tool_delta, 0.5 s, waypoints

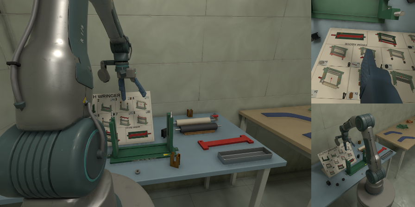R -158 209 701, 0 100 0, -100 0 8, 90. Base. Camera 481, -1 33 95, 100 2 0

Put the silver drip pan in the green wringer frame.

R494311513500499440490
